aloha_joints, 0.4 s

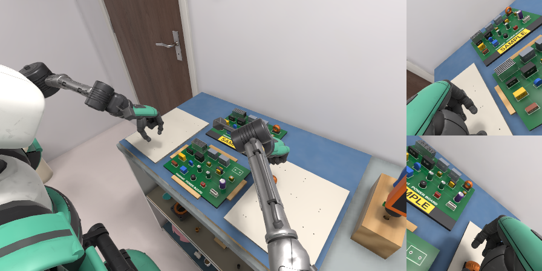R joints 103 65 -84 111 62 -69 50, 593 -245 84, 1 0 -100, 100 0 1, 21, tips 15 22 124, 15 72 125, 7 43 74, -10 40 65, -22 39 58. L joints 119 53 -92 136 65 -86 84, 456 103 117, -1 0 -100, -100 -1 1, 17, tips 15 -25 124, 15 -70 125, 7 -43 74, -10 -40 66, -21 -39 60. Torso joints 136. Base. Camera 216 -425 551, 51 57 -64, 69 -72 -10
[2.079, 0.932, -1.606, 2.371, 1.142, -1.502, 1.464, 0.18, 0.015, -0.025, 0.124, 0.015, -0.070, 0.125, 0.007, -0.043, 0.074, -0.010, -0.040, 0.066, -0.021, -0.039, 0.060, 1.795, 1.132, -1.458, 1.932, 1.086, -1.198, 0.875, 0.22, 0.015, 0.022, 0.124, 0.015, 0.072, 0.125, 0.007, 0.043, 0.074, -0.010, 0.040, 0.065, -0.022, 0.039, 0.058, 0.136, 0.000, 0.000, 0.000]

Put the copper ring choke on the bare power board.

[2.079, 0.931, -1.605, 2.370, 1.143, -1.504, 1.465, 0.17, 0.015, -0.025, 0.124, 0.015, -0.070, 0.125, 0.007, -0.044, 0.074, -0.010, -0.040, 0.066, -0.021, -0.039, 0.059, 1.780, 1.181, -1.458, 1.898, 1.106, -1.154, 0.799, 0.22, 0.015, 0.022, 0.125, 0.015, 0.072, 0.125, 0.007, 0.044, 0.074, -0.010, 0.041, 0.066, -0.022, 0.039, 0.059, 0.136, 0.000, 0.000, 0.000]
